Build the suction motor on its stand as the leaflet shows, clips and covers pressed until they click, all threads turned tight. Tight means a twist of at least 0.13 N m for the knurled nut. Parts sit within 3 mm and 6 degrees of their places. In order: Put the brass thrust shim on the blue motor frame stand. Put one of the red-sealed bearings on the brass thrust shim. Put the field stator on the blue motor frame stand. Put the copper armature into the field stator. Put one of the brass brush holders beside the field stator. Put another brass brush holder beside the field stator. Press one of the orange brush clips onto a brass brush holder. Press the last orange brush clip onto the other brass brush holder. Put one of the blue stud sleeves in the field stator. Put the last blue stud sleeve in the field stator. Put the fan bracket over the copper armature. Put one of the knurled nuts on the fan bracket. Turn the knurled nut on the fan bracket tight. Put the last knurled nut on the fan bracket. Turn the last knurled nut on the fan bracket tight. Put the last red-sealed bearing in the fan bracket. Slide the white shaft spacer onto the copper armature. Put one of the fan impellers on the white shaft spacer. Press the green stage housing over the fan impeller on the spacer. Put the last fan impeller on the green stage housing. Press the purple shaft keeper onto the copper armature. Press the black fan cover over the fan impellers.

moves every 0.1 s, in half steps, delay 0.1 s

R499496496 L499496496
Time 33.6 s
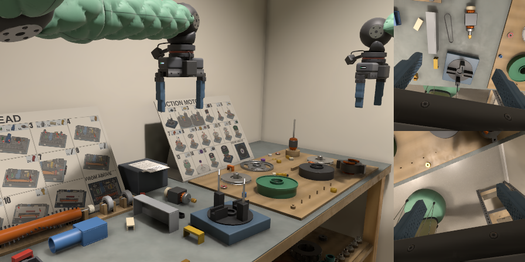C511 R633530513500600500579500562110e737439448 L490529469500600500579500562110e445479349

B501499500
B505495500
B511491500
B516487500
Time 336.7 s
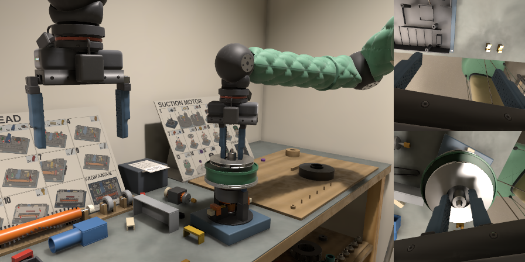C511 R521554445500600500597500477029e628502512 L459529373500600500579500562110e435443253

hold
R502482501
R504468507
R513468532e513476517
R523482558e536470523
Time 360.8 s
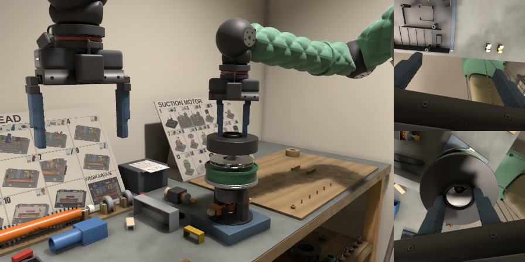C511 R521541444500600500599500490045e625493516 L459529373500600500579500562110e435443253

R504534499
R504532499
R502522501500502500500
R502514499
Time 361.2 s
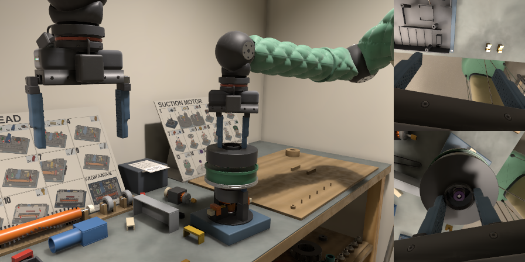C511 R521548444500600500599500489045e626496514 L459529373500600500579500562110e435443253

R504510499500500500500e494500500
R504508499
R502502499
hold
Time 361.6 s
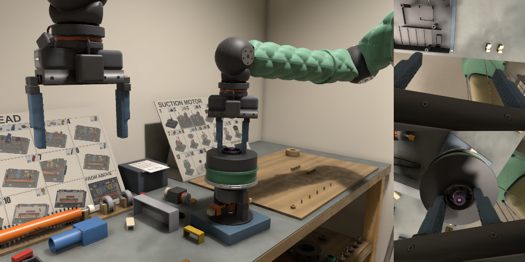C511 R521550444500600500599500489045e626497514 L459529373500600500579500562110e435443253

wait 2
R504506499
R504514499
R504518499
R504522499
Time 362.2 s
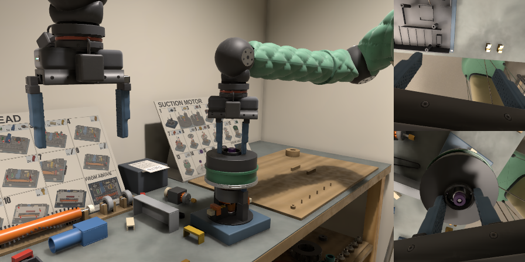C511 R521551444500600500599500489045e626497514 L459529372500600500579500562110e435443253

hold
R504514499
R504502499
R504492499
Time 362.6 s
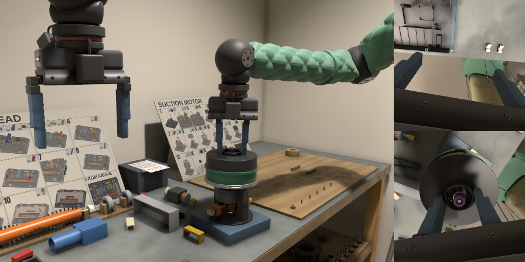C511 R521551444500600500599500489045e626498514 L459529372500600500579500562110e435443253

R504490499
hold
hold
hold
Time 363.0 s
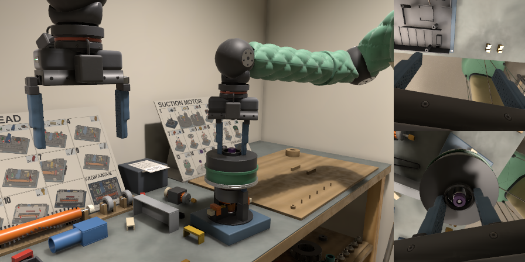C511 R521551444500600500599500489045e626498514 L459529373500600500579500562110e435443253

R502492499
R502496499499500498514
hold
R504498499
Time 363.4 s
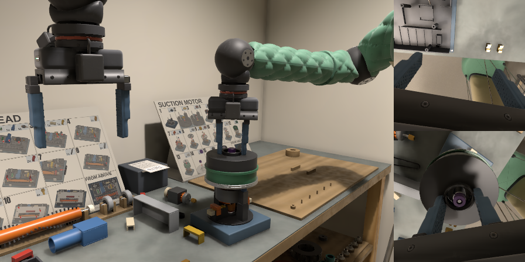C511 R521551444500600500599500489046e626498514 L459529372500600500579500562110e435443252

hold
hold
hold
hold
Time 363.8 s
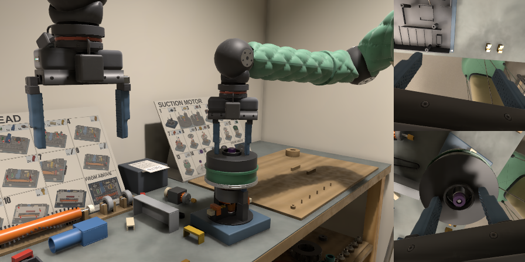C511 R521551444501600500599499489059e626498514 L459529373500600500579500562110e435443253

R502484499
R504466499
R506448500e491476511
R516436504501500502504e498470515
